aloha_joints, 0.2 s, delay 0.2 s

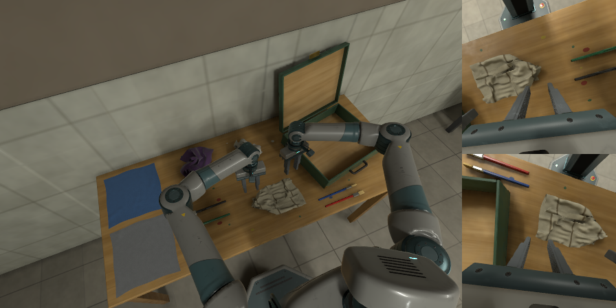R joints 85 39 -98 96 92 -84 48, 595 -220 100, -15 0 -99, -14 99 3, 46. L joints 83 15 -96 89 92 -84 65, 576 4 100, -15 -1 -99, 15 99 -3, 47. Torso joints 742. Base. Camera 139 231 1168, 52 -16 -84, -36 -93 -4
[1.457, 0.265, -1.671, 1.558, 1.601, -1.471, 1.142, 0.37, 1.489, 0.674, -1.713, 1.668, 1.612, -1.461, 0.844, 0.36, 0.742, 0.000, 0.000, 0.000]

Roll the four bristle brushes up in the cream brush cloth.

[1.452, 0.229, -1.665, 1.489, 1.630, -1.490, 1.254, 0.37, 1.499, 0.643, -1.735, 1.622, 1.646, -1.463, 0.969, 0.36, 0.741, 0.000, 0.000, 0.000]
